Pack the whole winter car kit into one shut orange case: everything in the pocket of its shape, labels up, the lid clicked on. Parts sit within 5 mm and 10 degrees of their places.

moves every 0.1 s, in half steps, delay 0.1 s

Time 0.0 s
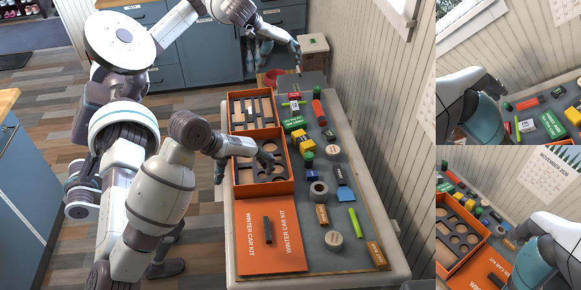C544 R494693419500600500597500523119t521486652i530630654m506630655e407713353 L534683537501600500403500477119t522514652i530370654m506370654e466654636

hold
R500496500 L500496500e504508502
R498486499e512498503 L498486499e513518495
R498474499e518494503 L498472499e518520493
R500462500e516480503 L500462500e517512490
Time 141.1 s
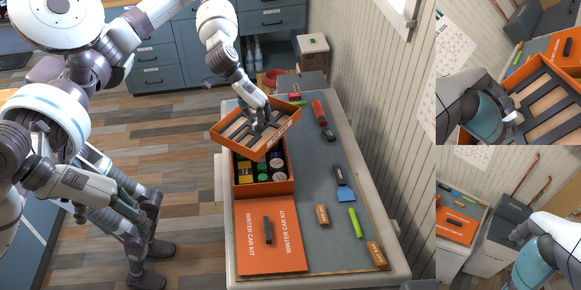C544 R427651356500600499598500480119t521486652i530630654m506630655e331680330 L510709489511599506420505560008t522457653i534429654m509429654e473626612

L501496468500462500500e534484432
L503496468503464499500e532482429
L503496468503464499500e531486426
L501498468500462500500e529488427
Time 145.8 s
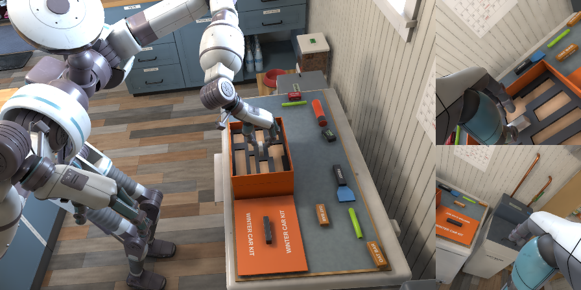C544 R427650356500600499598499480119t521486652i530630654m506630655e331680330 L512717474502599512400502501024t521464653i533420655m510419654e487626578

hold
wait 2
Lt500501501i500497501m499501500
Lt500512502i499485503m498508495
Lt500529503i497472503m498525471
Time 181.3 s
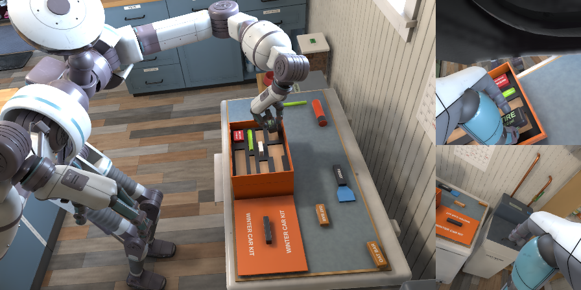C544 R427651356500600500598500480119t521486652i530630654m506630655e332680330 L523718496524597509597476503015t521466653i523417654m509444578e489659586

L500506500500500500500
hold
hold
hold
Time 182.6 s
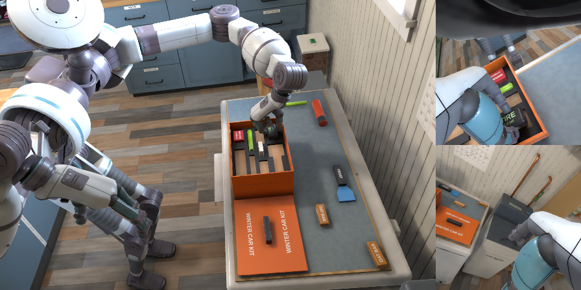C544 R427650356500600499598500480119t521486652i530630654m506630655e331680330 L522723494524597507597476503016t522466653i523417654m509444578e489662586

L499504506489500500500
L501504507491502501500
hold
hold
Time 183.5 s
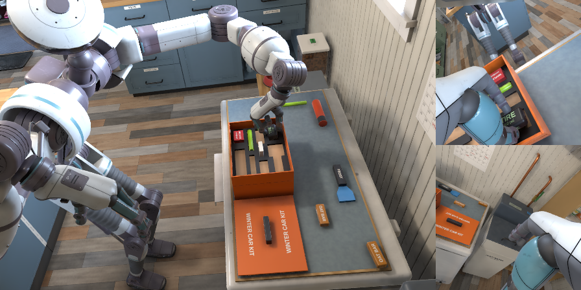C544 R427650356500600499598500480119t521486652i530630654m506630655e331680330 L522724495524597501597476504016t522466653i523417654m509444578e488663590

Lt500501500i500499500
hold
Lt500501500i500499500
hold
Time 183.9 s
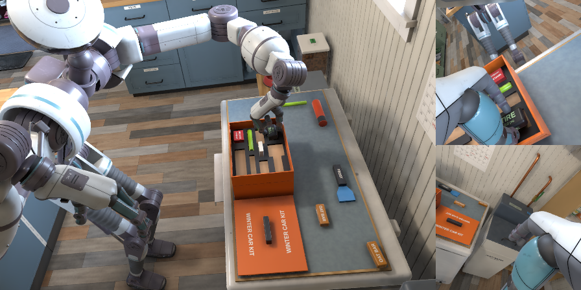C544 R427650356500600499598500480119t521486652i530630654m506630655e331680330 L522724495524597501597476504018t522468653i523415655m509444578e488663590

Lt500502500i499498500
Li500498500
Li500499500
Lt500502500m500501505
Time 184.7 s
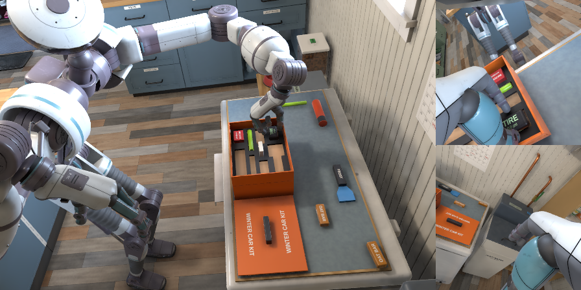C544 R427650356500600499598500480119t521486652i530630654m506630655e331680330 L522722495524597501597476504022t521471653i522413655m509445585e488661590

L501430498500496500500m500500503e500466500
L508430492500486500500m500500502e502468494
L514442487499476502500m500500502e502474490
L520466484498470504500e502486490
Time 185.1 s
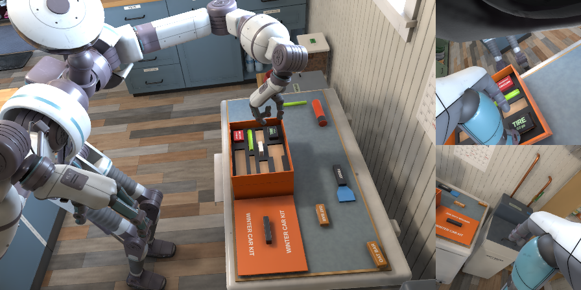C544 R426651356500600499598500480119t521486652i530630654m506630655e331680330 L523708495524597502597476510022t521471653i522412655m509445591e488655589

L523476482498468504500m499501502
L520498483500466504500
L521496481499464502500
L523500482499464502500
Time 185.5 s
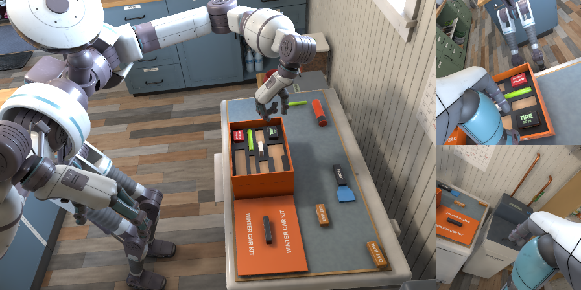C544 R427651356500600499598500480119t521486652i530630654m506630655e331680330 L528704491520598507592479534022t521471653i523412655m508446593e489654587

L523504482499464502500
L523508482497464501500e500502500
L523510482497462501500e502500501
L523512482497462503500e498504504
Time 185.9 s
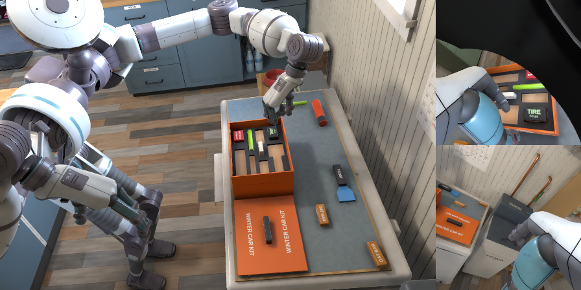C544 R427650356500600499598500480119t521486652i530630654m506630655e332680330 L533704487516598511580481557022t521471653i523412655m508446593e489655585

L521512481497464503500e499508502
L523510482496464500500e498504504
L520518483497464501500
L523512482497464501500
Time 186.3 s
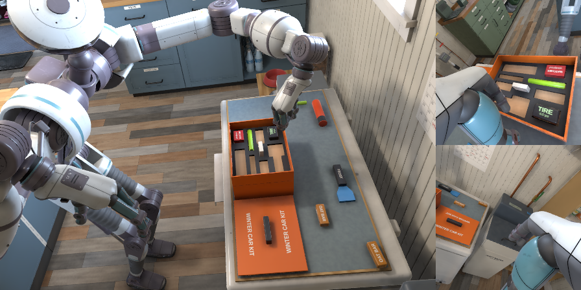C544 R427650356500600499598500480119t521486652i530630654m506630655e331680330 L537707483510599513561483577022t521471653i523412655m508446593e489656585

L523514482497464501500
L523514482496462500500
L523514482496462500500e499500506
L522514483496464500500
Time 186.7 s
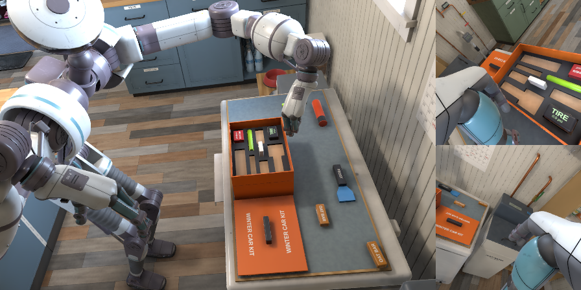C544 R427650356500600499598500480119t521486652i530630654m506630655e331680330 L542710479505599513538486591022t521471653i523412655m508446593e489657586

L522512483496464498500
L520512483496464498500
L520514483496462500500
L522516483496462500500e498496506
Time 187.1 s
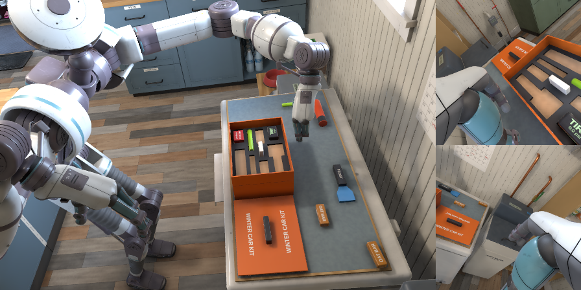C544 R427650356500600499598500480119t521486652i530630654m506630655e332680330 L547713476501599512512488598022t521471653i523412655m508446593e489658586

L524514484496464498500
L522512483496464498500
L520516483496462498500
L522514483497462497500
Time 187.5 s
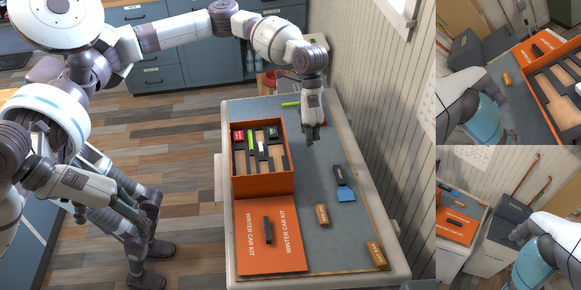C544 R427650356500600499598500480119t521486652i530630654m506630655e331680330 L551716472498600509485490598022t521471653i523412655m508446593e489657586

L522514483497464497500
L520514483496464498500e502486494
L520514483496462498500
L523512482497462497500
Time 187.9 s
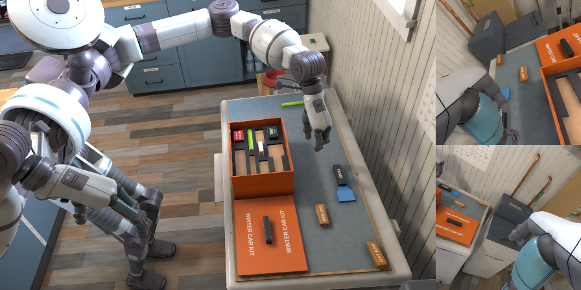C544 R427651356500600499598500480119t521486652i530630654m506630655e332680330 L556719468496600506459493591022t521471653i523412655m508446593e490655585

L521512481497464497500
L520514483497464497500
L522512483498462495500e503482482
L522514483500462496500
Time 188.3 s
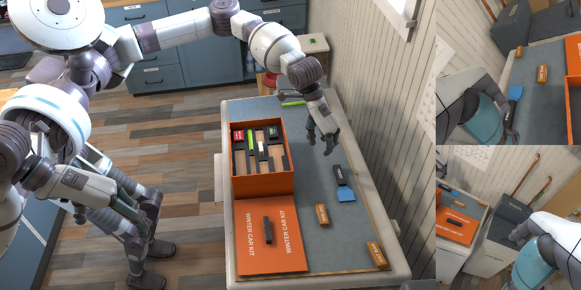C544 R427650356500600499598500480119t521486652i530630654m506630655e332680330 L561721464496600503436495576022t521471653i523412655m508446593e491653581

L521512481499464497500
L519518482499464497500
L522514483498462495500
L522512483498462495500
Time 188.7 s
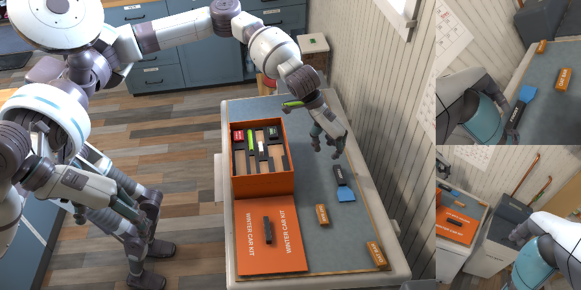C544 R427651356500600499598500480119t521486652i530630654m506630655e331680330 L565724460497600501417497556022t521471653i523412655m508446593e492652575

L520514483500462496500e508498460
L519514480500462496500e509496454
L521514481500462496500e508498451
L521510481500464496500
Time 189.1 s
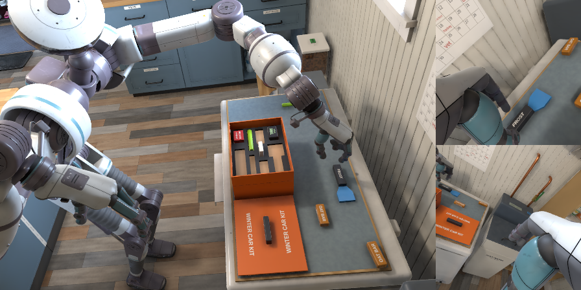C544 R427650356500600499598500480119t521486652i530630654m506630655e332680330 L570727457500600499405500531022t521471653i523412655m508446593e494652566

L520512483502464496500
L518514484502468496500
L515512485502472496500
L512510488501476498500
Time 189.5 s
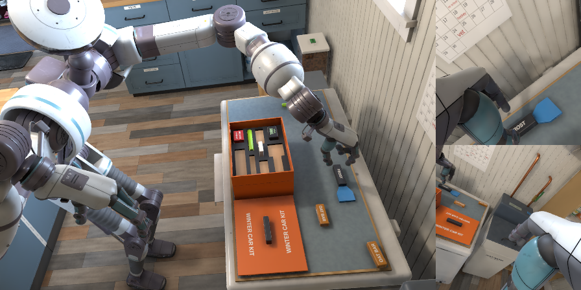C544 R427650356500600499598500480119t521486652i530630654m506630655e332680330 L575729453502600499400502507022t521471653i523412655m508446593e495653556

L508506491501482498500
L506502496501490498500
hold
L500500500
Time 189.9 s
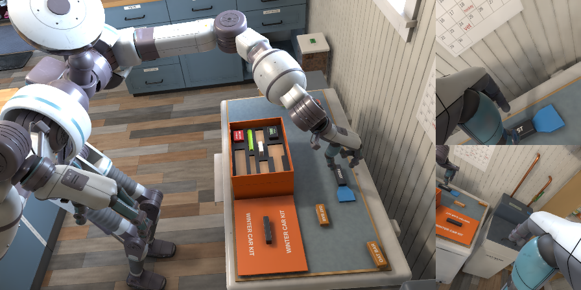C544 R427650356500600499598500480119t521486652i530630654m506630655e332680330 L576730452503600499400503495022t521471653i523412655m508446593e495654552

hold
hold
hold
L500522500e500504496
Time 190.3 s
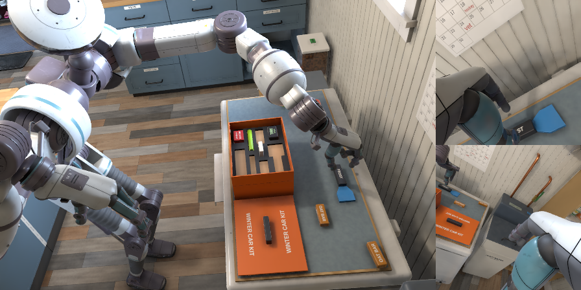C544 R427650356500600499598500480119t521486652i530630654m506630655e332680330 L576730452503600500400503496022t521471653i523412655m508446593e495654552

L500546500501500498500e500518496
L500558500e500530496
L500558500e500532496
L502542501499500497500e500520496
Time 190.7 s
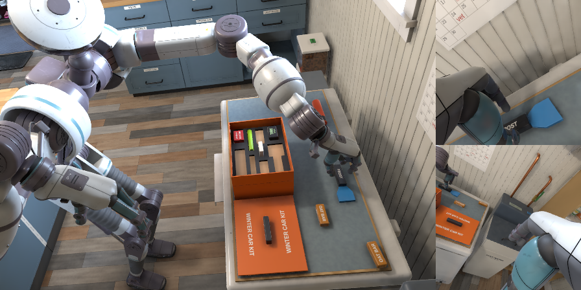C544 R427650356500600499598500480119t521486652i530630654m506630655e332680330 L576741452504600500400504496022t521471653i523412655m508446593e495659551

L499532502e499514497
L497518501
hold
hold
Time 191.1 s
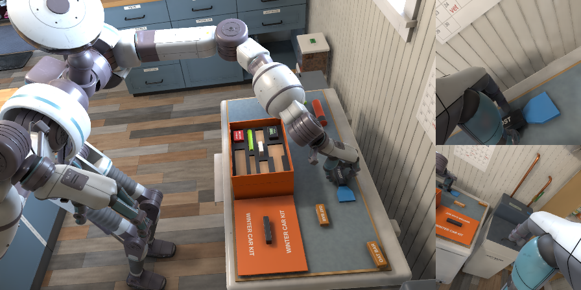C544 R427650356500600499598500480119t521486652i530630654m506630655e331680330 L576746452505600500400505496022t521471653i523412655m508446593e495661550

hold
Lt500498500i500502500
Lt500494500i500505500
hold
Lt500495500i500505500
Lt500496500i501505500
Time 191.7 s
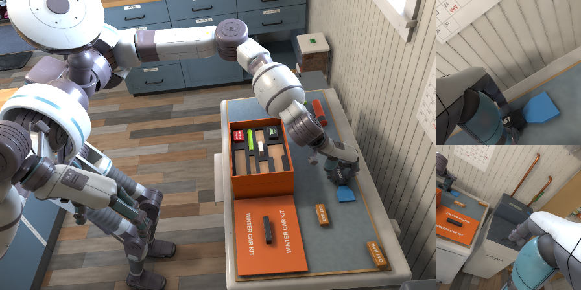C544 R427650356500600499598500480119t521486652i530630654m506630655e331680330 L576745452505600500400505496015t521466653i523416655m508446593e495661550

Lt500496500i501505500
Lt500496500i501505500
Lt500498499i500502499
Lt500493498i500507498m501500498
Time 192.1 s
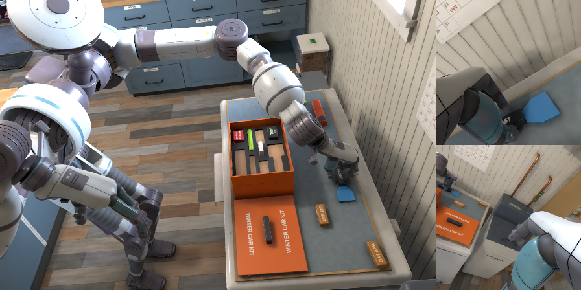C544 R427650356500600499598500480119t521486652i530630654m506630655e331680330 L576745452505600500400505496010t522464653i524420655m508446593e495661550

Lt501488496i501512496m501501496
L500498500t501486496i502513496
L500484500i502513496m500500496
L500466500m500500496
L498446499500504500500m500500496
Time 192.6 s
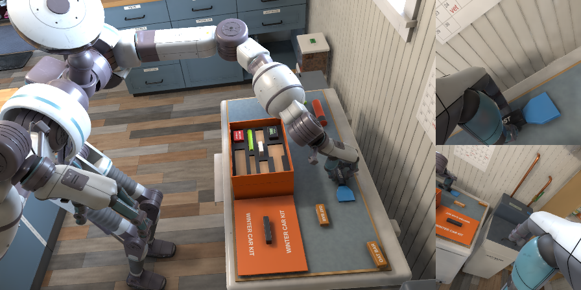C544 R427650356500600499598500480119t521486652i530630654m506630655e331680330 L576743452505600500400505496008t521462653i523421654m509446588e495660551

L494432499499510502500m500500496e500460520
L488424502501520503500e497452532
L483424504501530503500m500500496e496458546
L482436506501536503500e495466548
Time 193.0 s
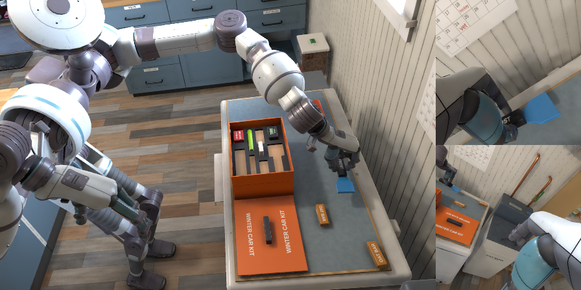C544 R427650356500600500598500480119t521486652i530630654m506630655e331680330 L574729452504600500400504506008t521462653i523421654m509446584e495651557

L480452507500538504500m500500496
L479460504500538504500
L479470504500536504500m500499498
L480476502501538503500
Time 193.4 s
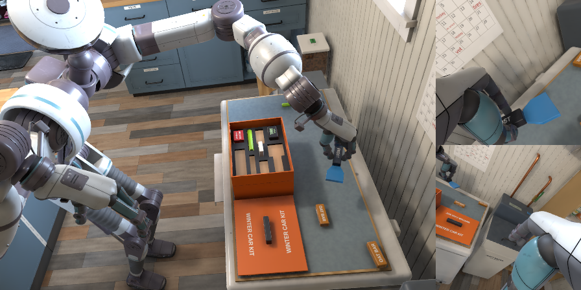C544 R427650356500600500598500480119t521486652i530630654m506630655e331680330 L570719453502600500406502533008t521462653i523421654m509446580e493648566

L481478505501538503500m500498499e495494533
L479480504500538504500e495492528
L479482504500536504500
L480482502501536503500
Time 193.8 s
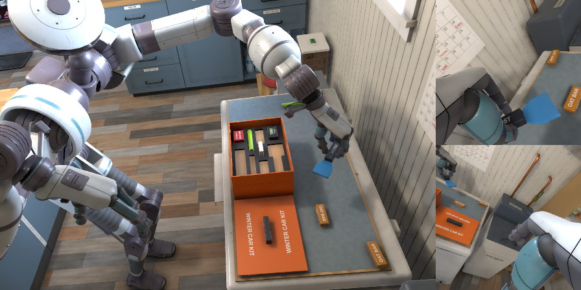C544 R427650356500600500598499480119t521486652i530630654m506630655e332680330 L565714453501600501418500558009t521462653i523421654m509444578e492646572

L479490504501538503500
L481488505501538503500
L479490504500538504500e499510513
L479490504501536503500e498506510
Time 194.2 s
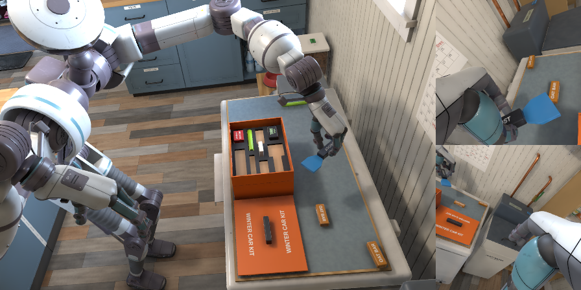C544 R427650356500600499598500480119t521486652i530630654m506630655e332680330 L561711454500600502437498578009t521462653i523421654m509444578e492649575

L479490504501536503500
L479490504503538503500
L477498503503538503500
L480494502502538501500
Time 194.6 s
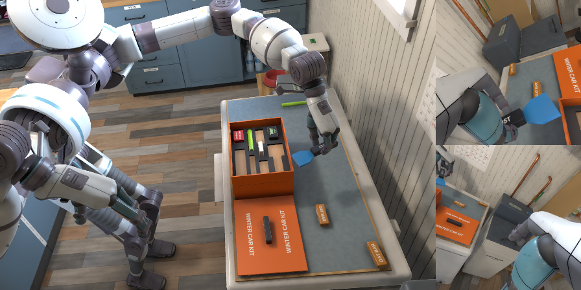C544 R427650356500600499598500480119t521486652i530630654m506630655e331680330 L556710455500600504461496592009t521462653i523421654m509444578e492652576

L479494504502538501500
L479494504504536502500e501510494
L477494503504536502500e503506488
L479494504504538502500e504508485
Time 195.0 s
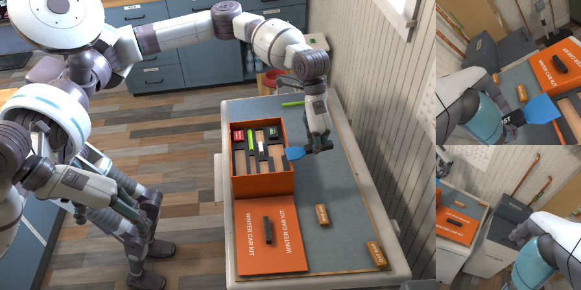C544 R427650356500600499598500480119t521486652i530630654m506630655e331680330 L552709456501600506487495599009t521462653i523421654m509444578e492654575

L477496503502538501500e504510485
L478496501502536501500e502508486
L480494502502536501500e503506482
L479496504504538502500e502506481
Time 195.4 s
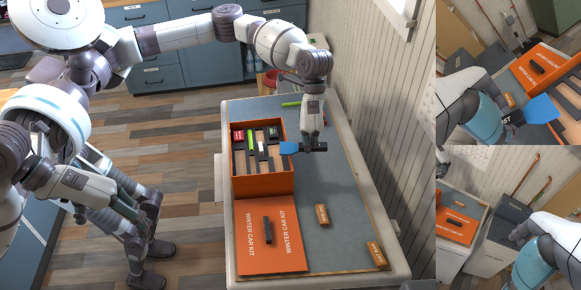C544 R427650356500600499598500480119t521486652i530630654m506630655e331680330 L547707456503600507514493599009t521462653i523421654m509444578e493656572

L479496504504538500500
L479492504503536499500
L477498503502536501500
L477494503502536501500
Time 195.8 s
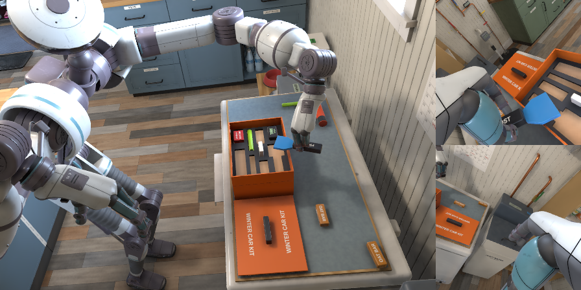C544 R427651356500600499598500480119t521486652i530630654m506630655e331680330 L542707457506600507540491591009t521462653i523421654m509444578e493658568

L479494504504536500500
L479494504503538499500e502492479
L477494503503538499500
L477494503503536499500
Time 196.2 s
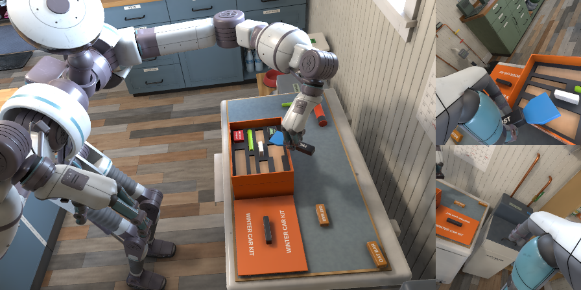C544 R427650356500600499598500480119t521486652i530630654m506630655e331680330 L538706458509599506564490576009t521462653i523421654m509444578e494657564

L479494504503536499500
L479496504503536499500
L477498503503538499500e502492481
L477500503503538499500
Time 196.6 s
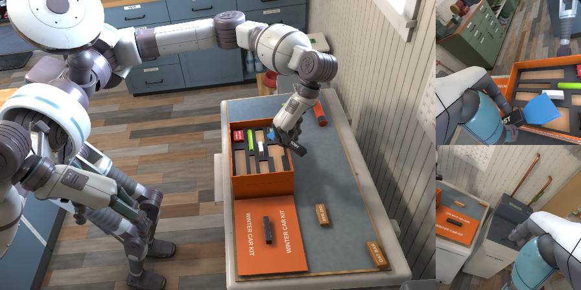C544 R427650356500600499598500480119t521486652i530630654m506630655e331680330 L533705459512599505582487556009t521462653i523421654m509444578e494657561

L479500504501536498500
L479506504501536498500
L478510506501534498500
L481514505501534498500e502500490
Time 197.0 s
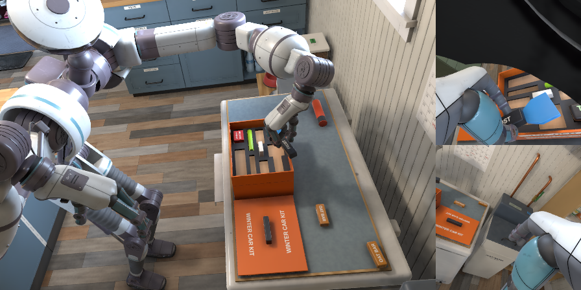C544 R427650356500600499598500480119t521486652i530630654m506630655e331680330 L528706460514599502594486532009t521462653i523421654m509444578e495658559

L481522503501532498500e502502490
L481536503503528499500e499512491
L486546503501524498500e501520494
L492548503501514498500t503487497e499522497
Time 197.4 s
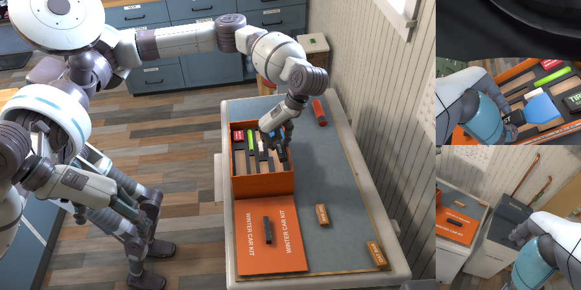C544 R427650356500600499598499480119t521486652i530630654m506630655e331680330 L524711460516599499598484510009t521462653i523421654m509444578e495660557

L497542503502506501500e498522499
L500520500e498508499
hold
hold
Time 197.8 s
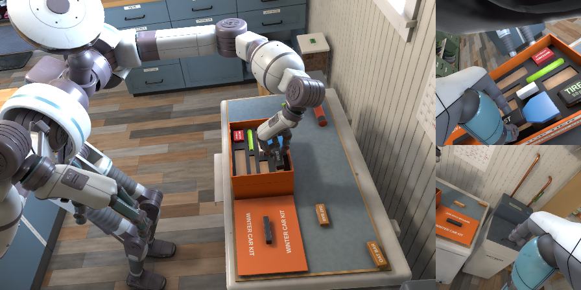C544 R427651356500600499598500480119t521486652i530630654m506630655e331680330 L524719460516599499599484506009t522462653i523421654m509444578e495663557

L500498500
L500502500
L501512498497502497500
L499524497
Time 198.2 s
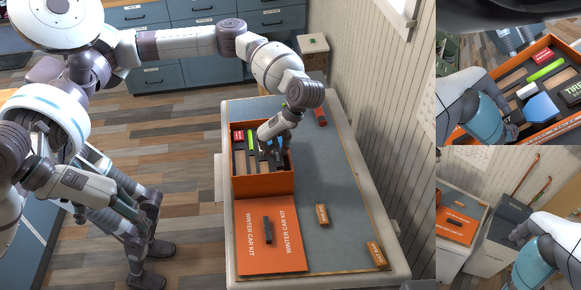C544 R427650356500600499598500480119t521486652i530630654m506630655e331680330 L524719460516599499599484506009t522462653i523421654m509444578e495663557

L498522499497502497500
L500514500
L498504504
L493502506t501487497
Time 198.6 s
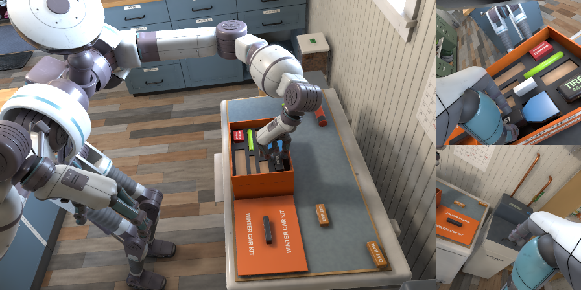C544 R427650356500600499598500480119t521486652i530630654m506630655e331680330 L524723460519598497598482505009t522462653i523421654m509444578e494665558

L494502504502500501500
L498504499504500502500
L502506496
L502506496504500500500
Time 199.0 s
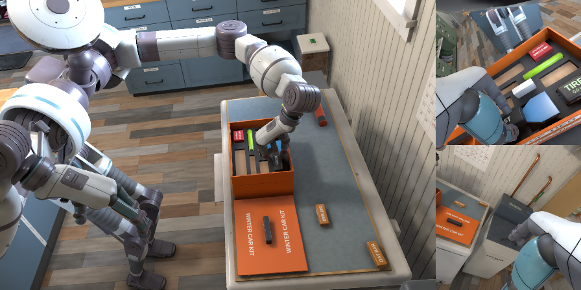C544 R427650356500600499598500480119t521486652i530630654m506630655e331680330 L523723461518598498598482504009t522462653i523422654m509444578e494665558

L503504499
L501502498
hold
L500500500
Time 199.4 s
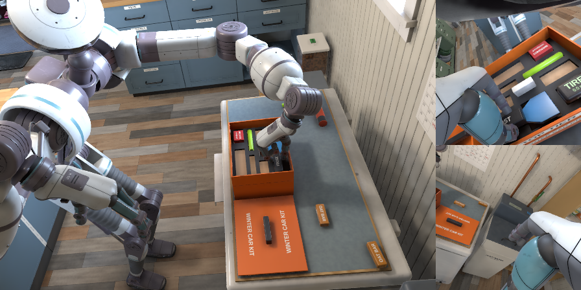C544 R427650356500600499598500480119t521486652i530630654m506630655e331680330 L523724460518598500598482504009t522462653i523422654m509444578e494666556

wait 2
Lt500490497i501509498
Lt500497499i500503499
Lt500501500i500499500
hold
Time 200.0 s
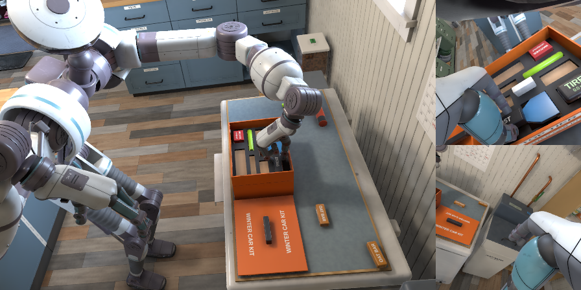C544 R427650356500600499598500480119t521486652i530630654m506630655e331680330 L523724460518598500598482504010t522463653i523421654m509444578e494666556

Lt500501500
Lt500501500i500499500
Lt500503500i499497500
hold
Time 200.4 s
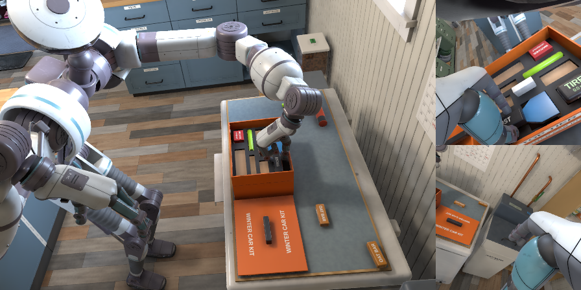C544 R427650356500600499598500480119t521486652i530630654m506630655e331680330 L523724460518598500598482504013t522465653i523419655m509444578e494666556

Lt501503500i500498500m500500501
Lt500502500m500501506
L500498500m500502509
L500484500m500501509
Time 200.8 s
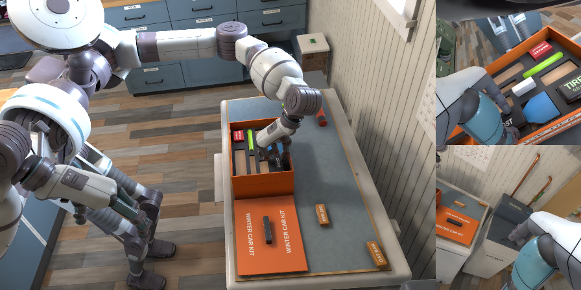C544 R427650356500600499598500480119t521486652i530630654m506630655e331680330 L523724460518598500598482504016t522467653i523417655m509445582e494665556

L502466501e502478501
L503446503500498500500e501468507
L502438510500494500500m499500503e501468509
L509444530499486502500i500499500e498474530
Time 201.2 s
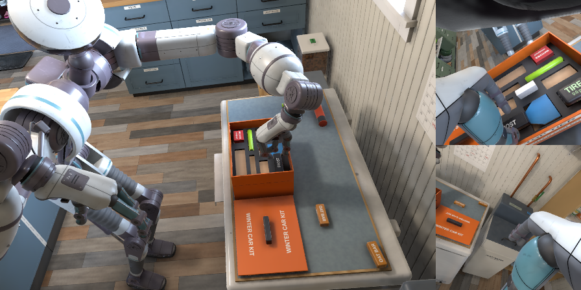C544 R427651356500600500598500480119t521486652i530630654m506630655e332680330 L524716461518598500598482505017t522468653i523417655m509446589e495660558

L517458551500476504500m500500503e496482550
L523478569500470504500e492496569
L526484576498466504500e489500578
L526494581498462506500m500500501e484504584
